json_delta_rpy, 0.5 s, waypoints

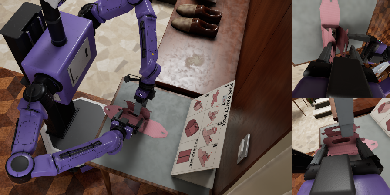R 421 -121 866, 8 88 -47, 100 -9 0, 93. L 449 -77 897, -4 -40 -92, -14 -91 40, 58. Base. Camera 632 -706 2052, -13 51 -85, 94 32 5

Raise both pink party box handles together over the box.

{"right": {"position": {"x": -0.2, "y": 2.0, "z": -0.6}, "rotation": {"roll": 1.4, "pitch": -0.5, "yaw": -0.2}}, "left": {"position": {"x": 1.0, "y": -3.9, "z": -12.1}, "rotation": {"roll": 22.8, "pitch": -2.4, "yaw": 2.2}, "grip": 0.57}}
